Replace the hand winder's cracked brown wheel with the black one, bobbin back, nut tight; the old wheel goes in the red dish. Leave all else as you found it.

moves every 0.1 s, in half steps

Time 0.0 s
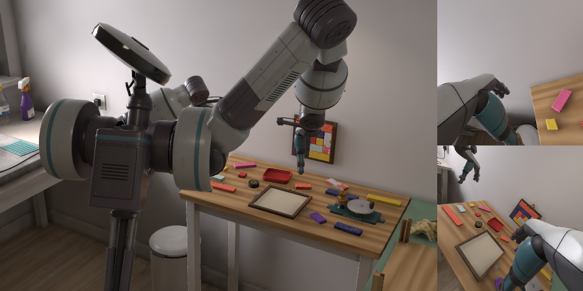C524 R576701665500600499516501599119t521486652i530630654m506630655e567560566 L493716769500600500483500401119t522514652i530370654m506370654e385705713

hold
B497500495
B491500482
B482501464
B474501448
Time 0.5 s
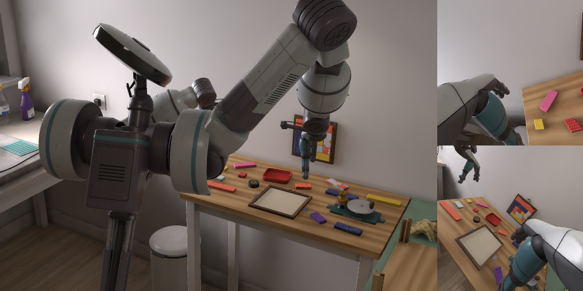C524 R581702652500600499523501597119t521486652i530630654m506630655e565560557 L505717761500600499477499403119t522514652i530370654m506370654e391705713

B468502437
B465502432
B466502432
B470502439
B477501452
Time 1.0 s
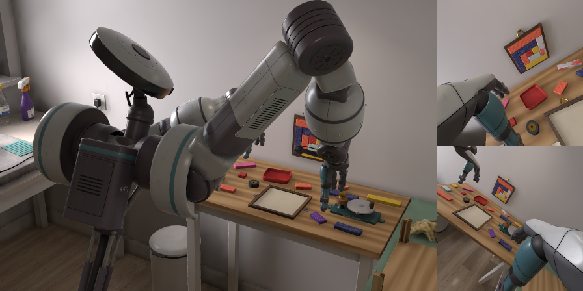C524 R589701600500600500545500589119t521486652i530630654m506630655e553560511 L541716724500600500455500411119t522514652i530370654m506370654e420705704

B485501469
B493500486
hold
hold
hold
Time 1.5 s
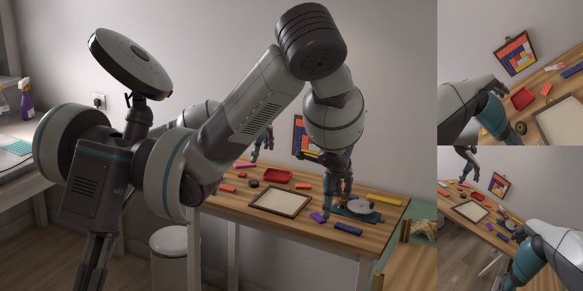C524 R590701592500600499548501588119t521486652i530630654m506630655e548560501 L546717718500600500452500413119t522514652i530370654m506370654e426705701

hold
hold
hold
hold
hold
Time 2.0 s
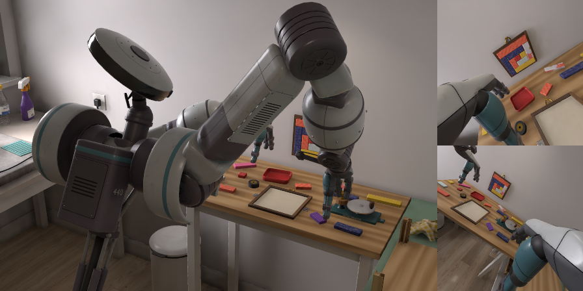C524 R590701592500600499548501588119t521486652i530630654m506630655e548560501 L546716718500600500451500413119t522514652i530370654m506370654e426705701

hold
hold
hold
Li501500500
Li502500500m502500500
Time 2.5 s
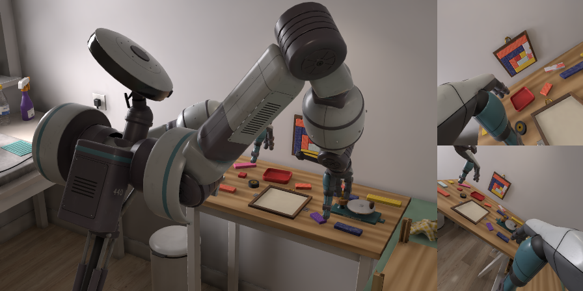C524 R590701592500600499548501588119t521486652i530630654m506630655e548560501 L546716718500600500451500413119t522514652i530371654m506370654e426705701

Li503500500m503500500
Li503500500
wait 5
Ri501500500
Ri502500500m502500500
Ri503500500m503500500
hold
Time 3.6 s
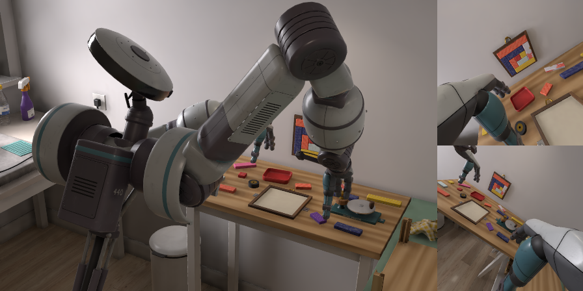C524 R590701592500600499548501588119t521486652i531629654m507630655e548560501 L546717718500600500451500413119t522514652i534371654m509370654e426705701

hold
Ri501500500
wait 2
R505502516500504500500t500503501i500494501m500497500 Lt500497501i500506501m500504500
R512504536502508499500t500506501i500490501m500493500 Lt500494501i500510501m500507500
R522510561502514499500t500510501i500488500m500490500 Lt500490501i500512500m500510500
